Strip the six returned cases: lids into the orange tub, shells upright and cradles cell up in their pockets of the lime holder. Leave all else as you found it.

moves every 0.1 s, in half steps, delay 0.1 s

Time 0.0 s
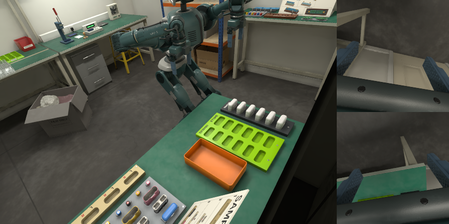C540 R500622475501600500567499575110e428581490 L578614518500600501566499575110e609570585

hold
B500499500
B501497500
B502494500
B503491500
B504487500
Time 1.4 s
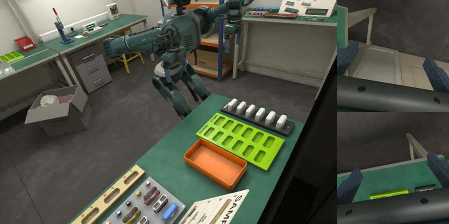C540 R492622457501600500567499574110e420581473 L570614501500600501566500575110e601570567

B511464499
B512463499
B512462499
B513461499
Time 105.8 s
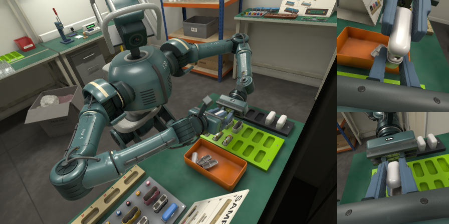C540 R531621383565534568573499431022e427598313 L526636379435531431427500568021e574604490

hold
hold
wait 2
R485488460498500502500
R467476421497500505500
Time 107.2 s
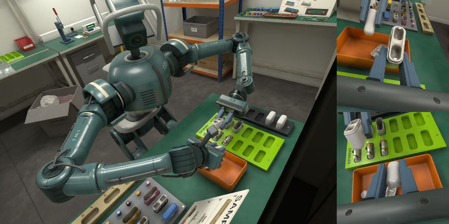C540 R524640355554561558573500431022e418599313 L526635379435531431427500568021e574603489

R511584494484502515500e537502502
R508564497488502512510e533504502
R504536497493500505508e516502501
hold
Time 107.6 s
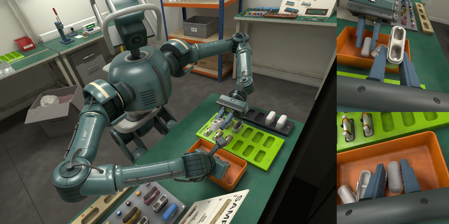C540 R526657354548572551573500431031e427601313 L526636379435531431427500568021e574603489

hold
hold
hold
hold
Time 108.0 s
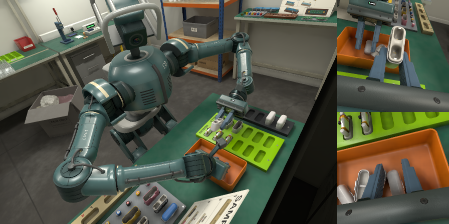C540 R526657354548572551573500432030e427601313 L526636379435531431427500568021e574603489

hold
R498464502505500495500
R492424503510500490500
R489398504514500487500
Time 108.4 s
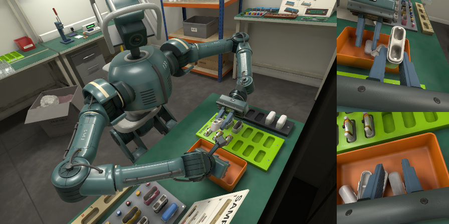C540 R526653355550569552573500431030e426600313 L526636379435531431427500568021e574603489

R487392506516500485500
R489388518519500482500
R488396533523498480500e468492502
R490426555525498479500
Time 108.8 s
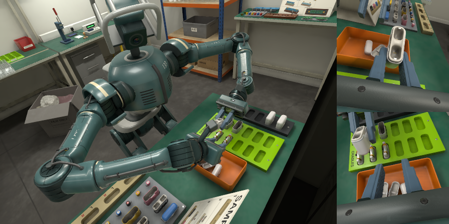C540 R523630357557557560573500431030e418598313 L526636379435531431427500568021e574603489

R492456568524500477500
R494478570521500480500
R496488558518500485500
R498494535
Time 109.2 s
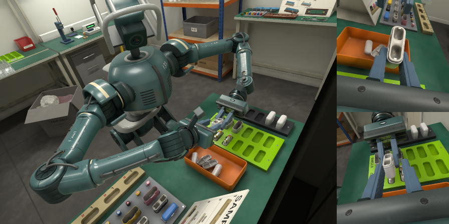C540 R522621370564538567573500431030e414600313 L526635379435531431427500568021e574603489

hold
hold
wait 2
R518512519500500498491
R535522538
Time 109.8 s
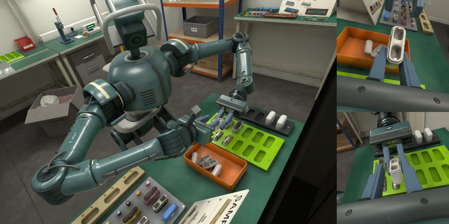C540 R522621373564534568573500431030e414602313 L526636379435531431427500568021e574603489

R540526544
R531518535
R515514518
R505512503
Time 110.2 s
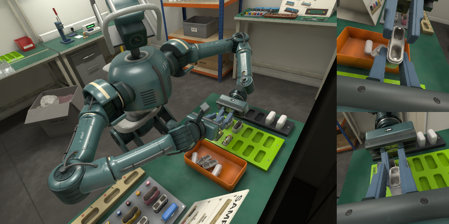C540 R529625382564534569573500432021e424602313 L526636379435531431427500568021e574603489

R499512496
R497510496
R498506498
R498504498
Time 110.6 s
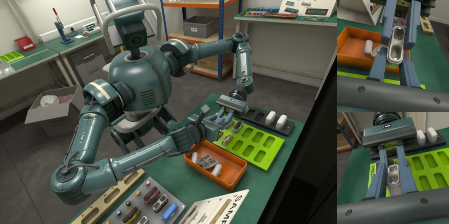C540 R529628381565534568573500431021e425603313 L526636379435531431427500568021e574603489

hold
hold
R500502500498500500479
hold
hold
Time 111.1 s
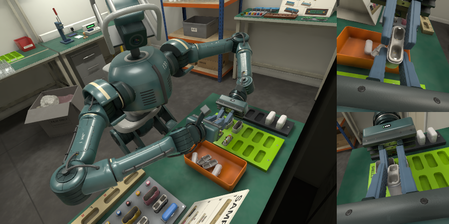C540 R529628381565534568573499431021e424604313 L526636379435531431427500568021e574603489

hold
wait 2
L500498500500500500510
L500498500500500500508
hold
